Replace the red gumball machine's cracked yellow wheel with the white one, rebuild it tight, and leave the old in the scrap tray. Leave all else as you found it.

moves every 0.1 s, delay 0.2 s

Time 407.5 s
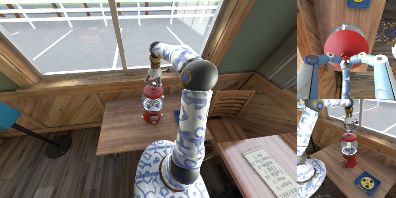C549 R508618387500600501465501406024t500479631i518509631m482509631e533545310 E493549

R499502500
R499503500
R499504500
R500504500
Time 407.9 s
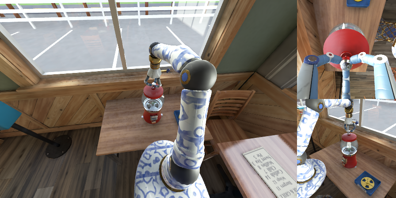C549 R507619387500600500465500406024t500479631i518509631m482509631e532545311 E493549

R500504500t500505497i493496496m508495495
R500505500t500506497i491495495m509494494
R500505500t500507496i490494494m511493493
R500505500
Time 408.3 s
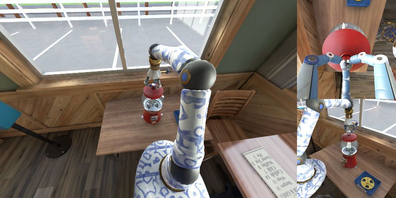C549 R507621387500600500465500406024t500479631i518508631m483509631e532546311 E493549

R500504499
R500500500m510493493
hold
hold
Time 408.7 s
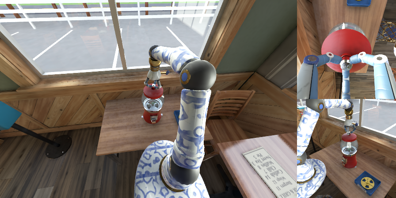C549 R507623387500600500465500406024t500479630i518508631m483508631e532546312 E493549

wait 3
R499500500500506500500t500509495i488494492m512493491
R499500500499513500500i487493491m513492490
R500500500499521500500t500510495
R500500500500530500500i486493491
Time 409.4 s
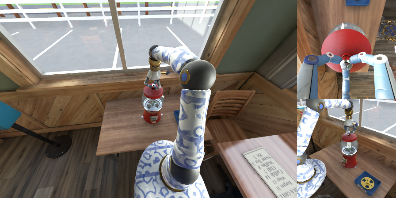C549 R507623387500600500459500409024t500479631i518508631m483508631e532546311 E493549

R500500500500540499500
R500500500499548500500
R500500500499551500500
R500500499499552500500
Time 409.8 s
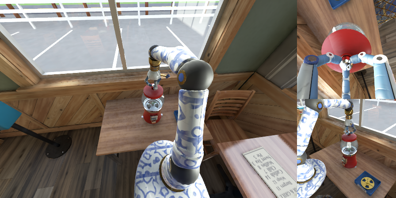C549 R507623387500600500420500440024t500479631i518508631m483508631e530545311 E493549

R500500499499552500500
R500500499499551500500
R500500499499551499500
R500500499500552499500
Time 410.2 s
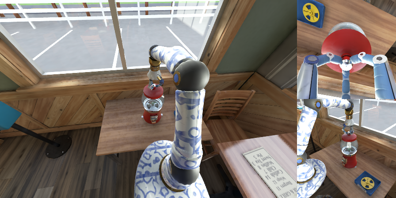C549 R507623387500600500401500514024t500479631i518508631m483508631e527545310 E493549

R500500499500552500500
R499500499500552500500
R499500499499552500500
R499500499499552500500
